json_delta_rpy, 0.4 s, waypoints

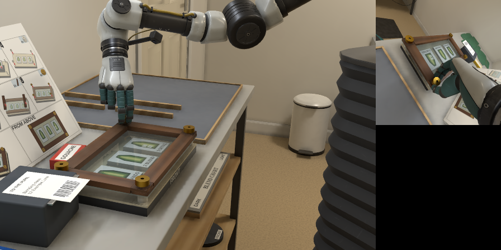R 534 -411 71, -1 0 -100, 39 92 0, 21, tips 15 28 124, 24 65 125, 6 65 126, -10 41 66, -22 39 59. Base. Camera 988 506 434, -53 -77 -35, -83 56 3

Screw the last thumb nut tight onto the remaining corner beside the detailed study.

{"arm": {"position": {"x": 0.1, "y": -0.5, "z": -0.6}, "rotation": {"roll": 0.0, "pitch": -0.3, "yaw": -20.3}, "grip": 0.02, "thumb": {"thumb_x": 3.0, "thumb_y": 28.5, "thumb_z": -11.1}, "index": {"index_x": -2.0, "index_y": -14.1, "index_z": -4.4}, "middle": {"middle_x": 0.0, "middle_y": -14.2, "middle_z": -6.0}, "ring": {"ring_x": 0.0, "ring_y": 0.0, "ring_z": -3.0}, "little": {"little_x": 1.0, "little_y": 0.0, "little_z": -3.0}}, "base": {"forward": 0.0, "left": 0.1, "turn_left": 0.0}}
